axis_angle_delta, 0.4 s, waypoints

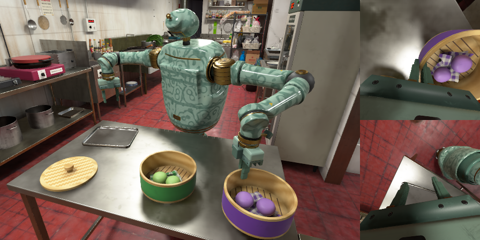R 386 -301 144, 0 0 -100, -96 26 0, 60. L 347 533 88, -1 -2 -100, 49 87 -2, 7. Base. Camera 908 803 554, -63 -65 -42, -72 69 1

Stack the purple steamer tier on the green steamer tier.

right position: 0.0 0.0 0.0; rotation: 0.97 -0.21 0.07 0.1
left position: 3.1 -3.6 6.1; rotation: 0.75 -0.63 -0.23 0.6; gripper: 0.0
